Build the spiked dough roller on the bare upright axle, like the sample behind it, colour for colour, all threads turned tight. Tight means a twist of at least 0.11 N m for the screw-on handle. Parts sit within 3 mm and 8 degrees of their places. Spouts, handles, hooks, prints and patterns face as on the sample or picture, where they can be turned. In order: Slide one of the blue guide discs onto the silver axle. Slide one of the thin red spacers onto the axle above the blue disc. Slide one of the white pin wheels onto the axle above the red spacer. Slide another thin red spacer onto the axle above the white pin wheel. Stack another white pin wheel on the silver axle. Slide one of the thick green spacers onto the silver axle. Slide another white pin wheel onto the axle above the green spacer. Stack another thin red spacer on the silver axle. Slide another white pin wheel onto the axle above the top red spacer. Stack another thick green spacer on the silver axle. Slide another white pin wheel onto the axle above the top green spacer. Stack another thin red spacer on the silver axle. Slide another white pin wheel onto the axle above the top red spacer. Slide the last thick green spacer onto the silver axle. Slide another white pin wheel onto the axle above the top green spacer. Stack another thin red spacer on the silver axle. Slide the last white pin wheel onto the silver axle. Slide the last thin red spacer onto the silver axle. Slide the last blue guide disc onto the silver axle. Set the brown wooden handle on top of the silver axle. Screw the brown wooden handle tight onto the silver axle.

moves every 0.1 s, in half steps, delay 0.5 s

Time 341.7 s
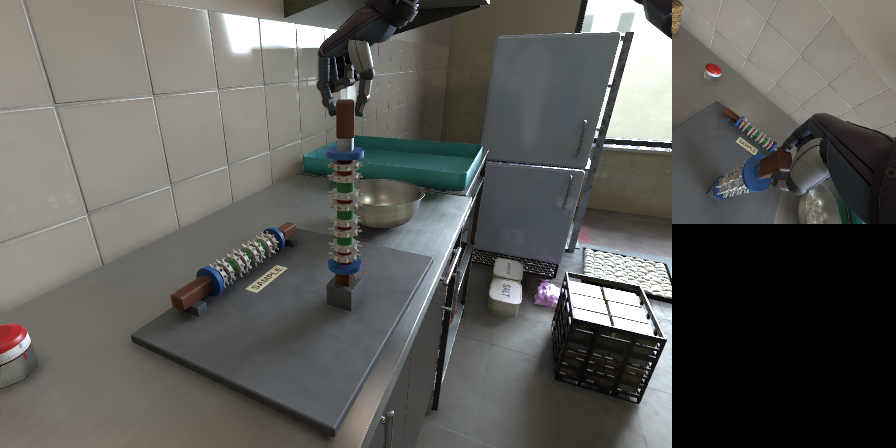C523 R504514373500600500414500551013t507520604i513556605m505537554r492533548l482533544e570446406

Rr500500502
R502494497r499501503l500500503
R502484497
R509470502r500500502l500500501e520482498
R527456511r500500501l501500501
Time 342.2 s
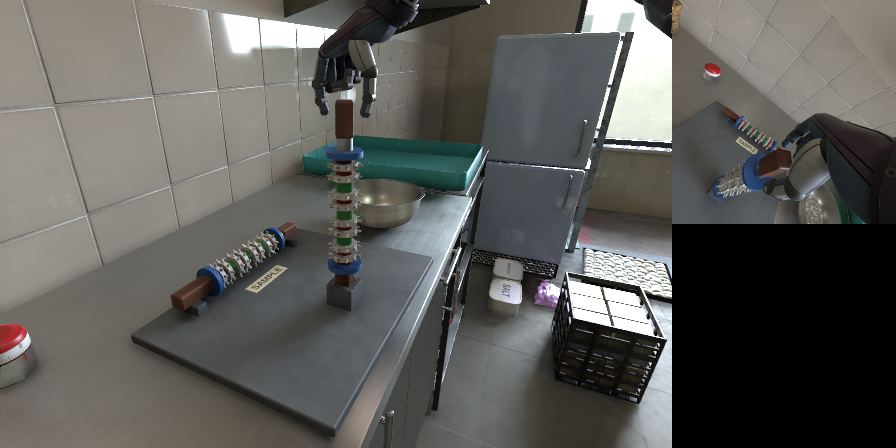C523 R504514373500600500414500552030t512510604i513569605m505536559r492533552l482533547e570446406

R551450519
R575454530
R587464537
R583478534500500497500
R569488528
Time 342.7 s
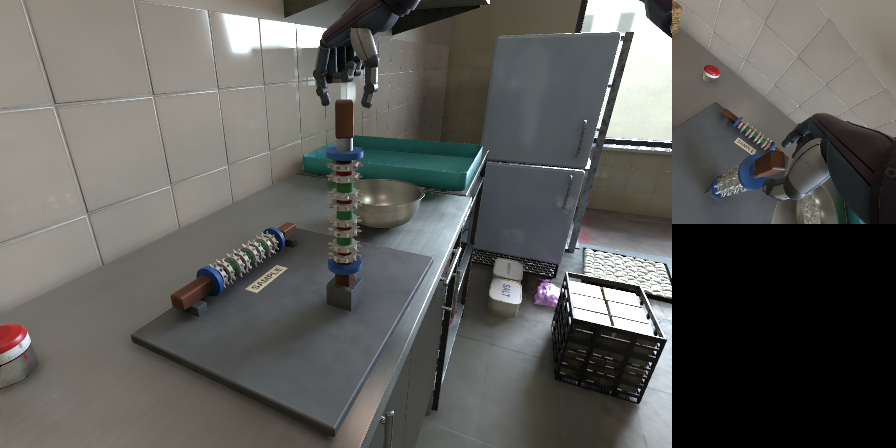C523 R506510374500600500414500552030t512510604i513569605m505536562r492534555l482533549e572444406

R548492520
R531496512
R515498504
hold
hold
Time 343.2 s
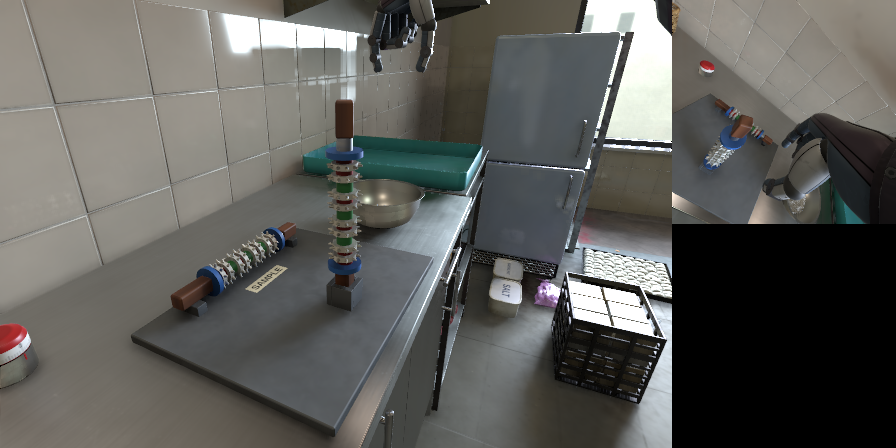C523 R525500382500600500414500552030t512510604i513569605m505536562r492534556l482533550e593443414

hold
hold
hold
hold
hold
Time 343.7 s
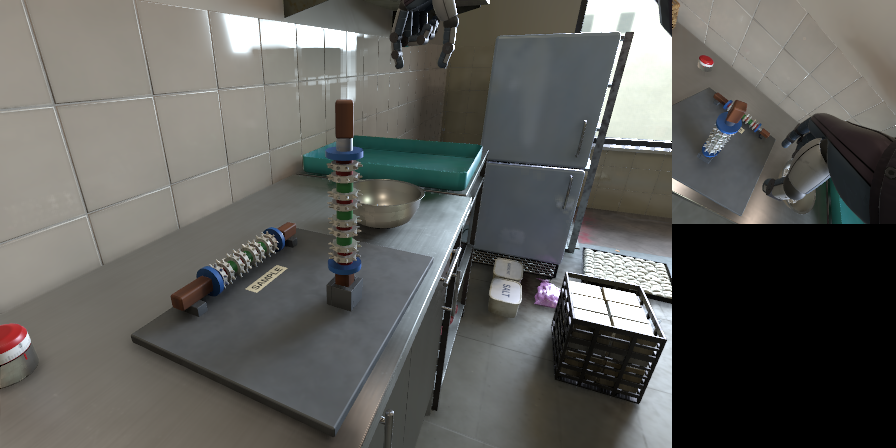C523 R531500385501600500414500552030t512510604i513569605m505536562r492534556l482533550e601446418

hold
hold
hold
hold
hold
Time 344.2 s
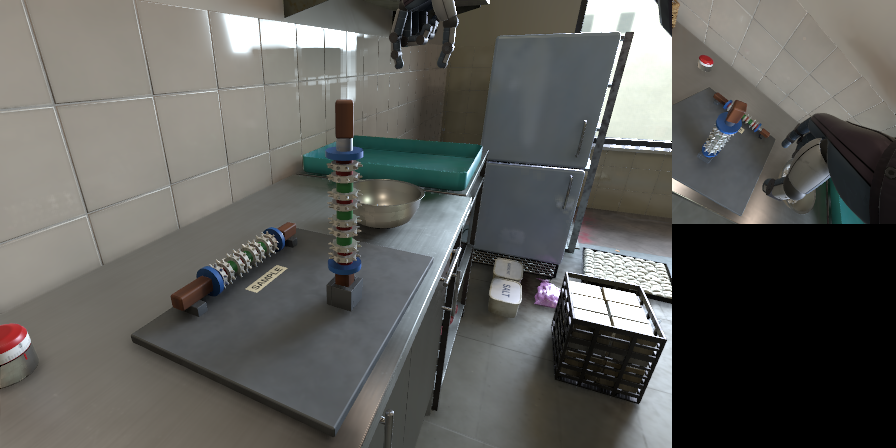C523 R531500385501600500414501552030t512510604i513569605m505536562r492534556l482533550e601446418

done
